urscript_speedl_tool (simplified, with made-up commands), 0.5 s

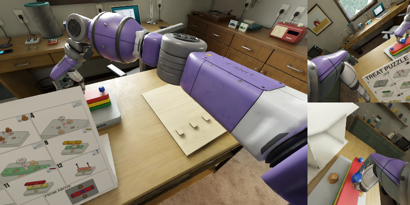R -292 311 356, 0 100 0, -95 0 -32, 18, tips 14 23 124, 15 67 125, 7 45 63, -10 44 55. L -512 92 44, 0 100 0, 46 0 -89, 96, tips 15 12 123, 21 -106 124, 4 -106 125, -13 -107 122. Base. Head -27 45. Camera 440, 0 71 70, 100 0 0

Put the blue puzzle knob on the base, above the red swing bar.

right: speedl(in_tool([0.000, 0.001, 0.006, 0.00, 0.00, 0.00]), a=5)
right: rq_move(247)
right: set_thumb([0.000, 0.000, 0.000])
right: set_index([0.000, 0.000, 0.000])
right: set_middle([0.000, 0.000, 0.000])
right: set_ring([0.000, 0.000, 0.000])
left: speedl(in_tool([0.000, 0.000, 0.000, 0.00, 0.00, 0.00]), a=5)
left: rq_move(0)
left: set_thumb([0.000, 0.000, 0.000])
left: set_index([0.000, 0.000, 0.000])
left: set_middle([0.000, 0.000, 0.000])
left: set_ring([0.000, 0.000, 0.000])
set_base([0.000, 0.000, 0.000])
set_head([0.00, 0.00])
